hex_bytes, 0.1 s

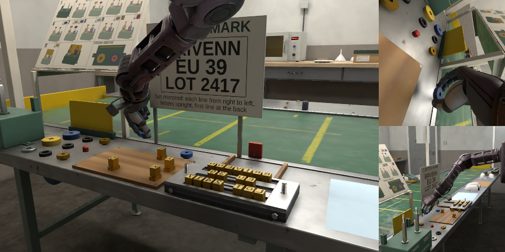R -122 208 764, 36 90 26, -57 -1 82, 24, tips 13 20 104, 20 56 105, 5 58 105, -8 33 51, -18 33 46. Base. Camera 242, 0 24 97, 100 1 0

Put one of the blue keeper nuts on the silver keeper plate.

7FC7047BB851823895E4180A8137F67FB7F28018017F47FC8008008007FE80D7F3800800800
